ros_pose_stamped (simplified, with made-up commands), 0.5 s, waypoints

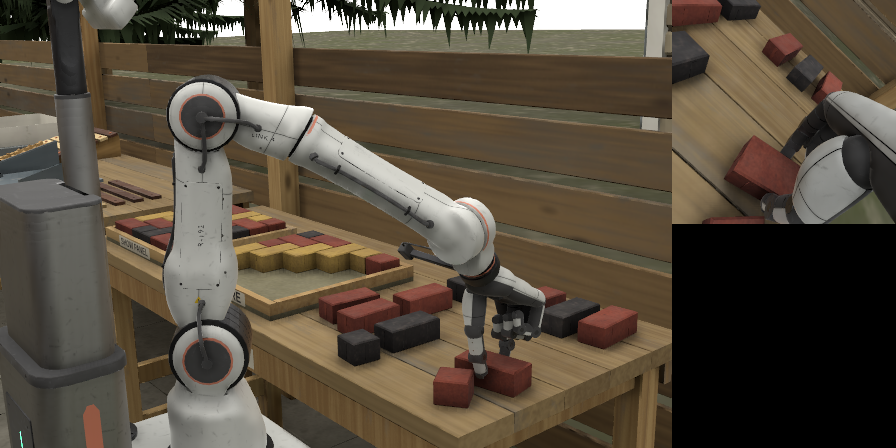R 504 -161 46, 0 0 -100, 98 21 0, 32, tips 20 29 177, 20 101 178, 9 62 95, -14 58 85, -30 58 77. Base. Camera -478 -1096 630, 56 79 -25, 81 -59 -3
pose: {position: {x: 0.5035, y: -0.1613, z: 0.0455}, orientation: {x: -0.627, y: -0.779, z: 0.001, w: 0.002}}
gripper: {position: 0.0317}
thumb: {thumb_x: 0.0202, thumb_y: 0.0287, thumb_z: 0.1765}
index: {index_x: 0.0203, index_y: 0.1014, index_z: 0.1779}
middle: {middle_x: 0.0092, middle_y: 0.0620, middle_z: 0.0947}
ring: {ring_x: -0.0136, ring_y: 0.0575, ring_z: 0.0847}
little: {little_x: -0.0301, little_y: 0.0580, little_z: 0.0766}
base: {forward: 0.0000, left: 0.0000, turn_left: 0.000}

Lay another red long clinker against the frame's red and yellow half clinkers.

pose: {position: {x: 0.5044, y: -0.1597, z: 0.0924}, orientation: {x: -0.628, y: -0.778, z: 0.000, w: 0.001}}
gripper: {position: 0.0168}
thumb: {thumb_x: 0.0241, thumb_y: 0.0682, thumb_z: 0.1656}
index: {index_x: 0.0261, index_y: 0.0647, index_z: 0.1662}
middle: {middle_x: 0.0092, middle_y: 0.0625, middle_z: 0.0895}
ring: {ring_x: -0.0142, ring_y: 0.0601, ring_z: 0.0799}
little: {little_x: -0.0306, little_y: 0.0598, little_z: 0.0724}
base: {forward: 0.0000, left: -0.0001, turn_left: 0.000}
